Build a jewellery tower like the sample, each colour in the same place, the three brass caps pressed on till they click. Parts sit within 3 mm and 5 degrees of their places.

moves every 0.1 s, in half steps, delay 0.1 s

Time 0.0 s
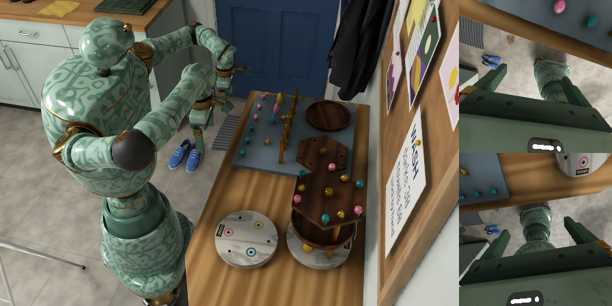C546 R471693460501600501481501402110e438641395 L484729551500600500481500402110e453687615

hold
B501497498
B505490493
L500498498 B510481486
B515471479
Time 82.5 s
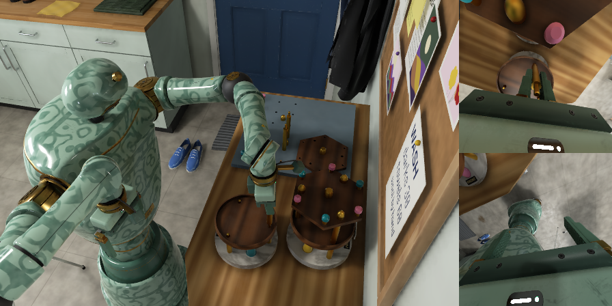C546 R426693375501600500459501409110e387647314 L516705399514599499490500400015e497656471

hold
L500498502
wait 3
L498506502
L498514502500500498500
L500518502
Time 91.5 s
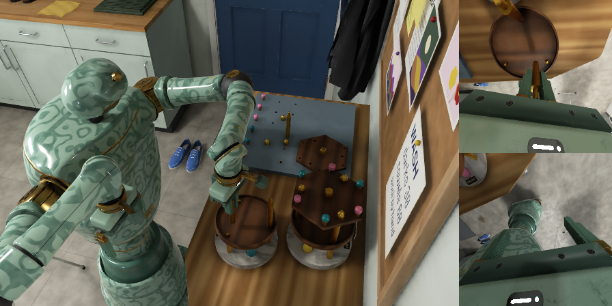C546 R426693375501600500459500409110e387647314 L488704396500600501444501417015e495656466

L490504483
L498502496
hold
hold
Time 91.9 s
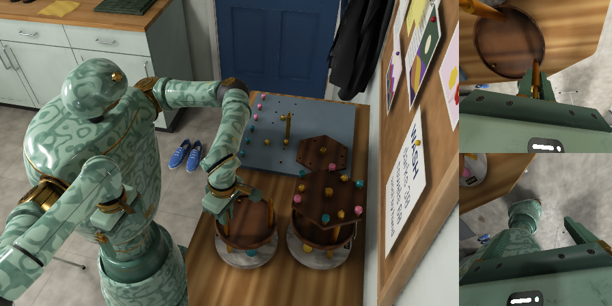C546 R426693375501600500459501409110e387647314 L486705392500600501442501419015e494656463

L500506502498500498500
L500514504
L502518504
L502516502
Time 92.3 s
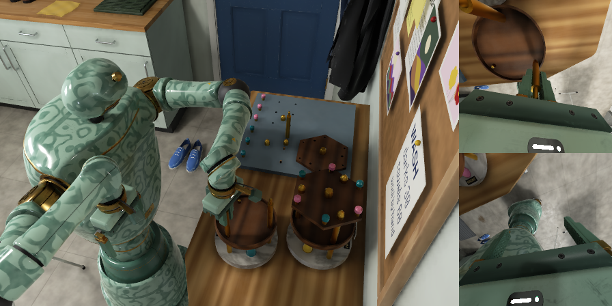C546 R426693375501600500459501409110e387647314 L486707393501600500442500419015e494658464

L500516500
L498514500
L498508502
hold
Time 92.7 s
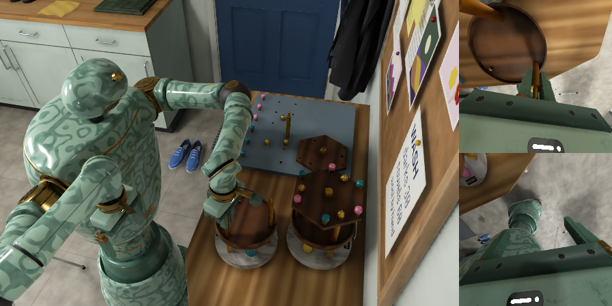C546 R426693375501600500459501409110e387647314 L486711393501600500442500419015e495659464

hold
L500502500
L500502500500500500519
hold
hold
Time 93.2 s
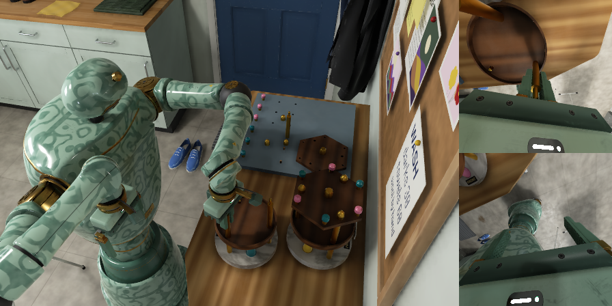C546 R426693375501600500459501409110e387647314 L486711393500600500442500418034e495660464

hold
L500496500
L502484500
L508472497
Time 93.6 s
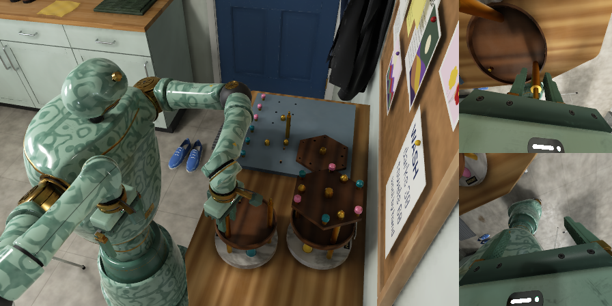C546 R426693375501600500459501409110e387647314 L487711393501600500442500418034e495660464

L530466495500498500500
L556468499500496500500
L575474523500492500500
L581480552500490500500
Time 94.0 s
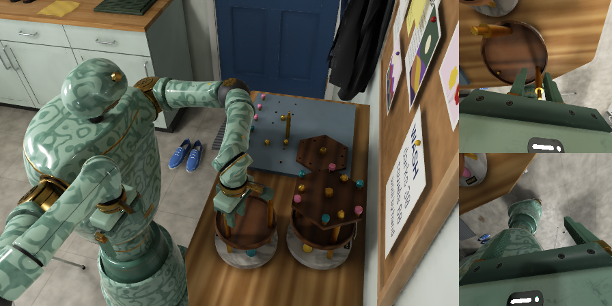C546 R426693375501600500459501409110e387647314 L497703393500600500445500417034e495657466

L578490579500488500500e527504572
L567498592500488500500e528510586
L558504599500488498500e525510592
L550508602500488498500e519510595
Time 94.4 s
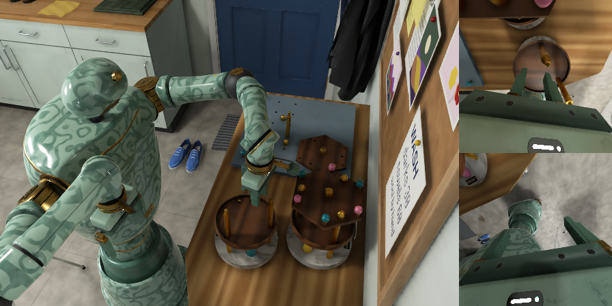C546 R426693375501600500459501409110e387647314 L512703411501600499452499412034e500658482

L544512606502488500500e513516597
L543514608502488502500e507516594
L539516609502488500500
L537516609500488500500
